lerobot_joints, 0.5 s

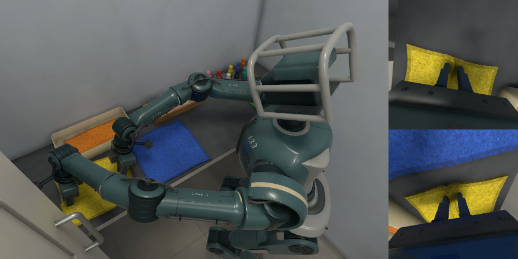R joints 101 -14 -102 47 -75 69 10, 552 156 18, 19 23 -96, -76 65 0, 20. L joints 104 20 -121 41 -78 76 68, 673 303 17, 19 23 -95, 77 -64 0, 20. Torso joints 245. Base. Camera 147 532 781, 20 -63 -75, -96 -29 -2
{"right_j1.pos": 100.5, "right_j2.pos": -13.6, "right_j3.pos": -102.5, "right_j4.pos": 47.2, "right_j5.pos": -75.1, "right_j6.pos": 69.4, "right_j7.pos": 10.3, "right_grip.pos": 18, "left_j1.pos": 103.8, "left_j2.pos": 20.0, "left_j3.pos": -121.4, "left_j4.pos": 40.9, "left_j5.pos": -77.7, "left_j6.pos": 76.5, "left_j7.pos": 68.4, "left_grip.pos": 19, "t1.pos": 244.6, "forward.pos": 0.0, "left.pos": 0.0, "turn_left.pos": 0.0}

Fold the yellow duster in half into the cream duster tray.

{"right_j1.pos": 100.1, "right_j2.pos": -13.6, "right_j3.pos": -102.7, "right_j4.pos": 47.2, "right_j5.pos": -75.3, "right_j6.pos": 69.1, "right_j7.pos": 10.4, "right_grip.pos": 11, "left_j1.pos": 103.2, "left_j2.pos": 19.8, "left_j3.pos": -121.4, "left_j4.pos": 40.1, "left_j5.pos": -77.7, "left_j6.pos": 76.6, "left_j7.pos": 67.9, "left_grip.pos": 10, "t1.pos": 244.1, "forward.pos": 0.1, "left.pos": 0.1, "turn_left.pos": 0.0}
